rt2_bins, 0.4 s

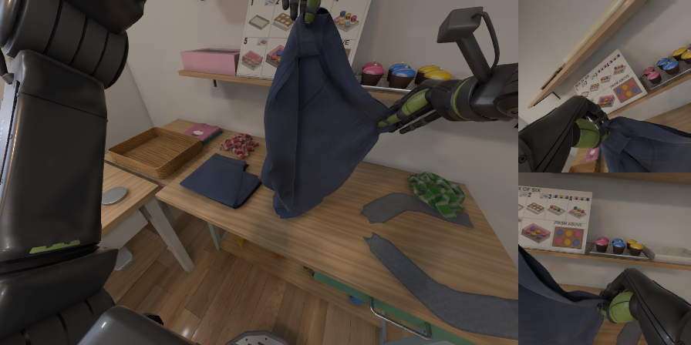R 543 -107 1248, 37 48 -79, 92 -30 25, 0, tips 15 40 125, 22 51 126, 5 51 126, -12 47 122, -28 49 109. L 502 83 1421, 42 8 -91, -89 -14 -42, 0, tips 14 -47 123, 21 -63 125, 4 -62 125, -13 -57 122, -28 -59 110. Base. Head 20 40. Camera 103 28 1407, 72 26 -65, 34 -94 0

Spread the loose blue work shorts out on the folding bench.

0 121 113 158 97 123 133 255 128 128 128 128 128 128 128 128 128 128 128 128 128 128 128 128 132 124 128 129 117 255 128 128 128 128 128 128 128 128 128 128 128 128 128 128 128 128 128 128 128 128
